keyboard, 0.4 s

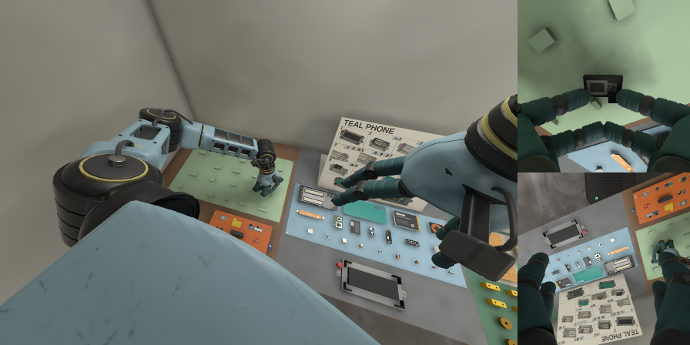R 180 230 78, 0 100 0, -80 0 60, 112, tips 19 -66 131, 19 66 131, -19 66 131, -19 -66 131. L 47 662 340, 12 98 -13, 73 0 68, 22, tips 19 18 109, 19 -20 109, -19 -6 107, -19 6 107. Base. Camera 683, 0 84 54, 100 0 0

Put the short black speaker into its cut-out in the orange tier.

L> a20 r6 s19 e37 x15
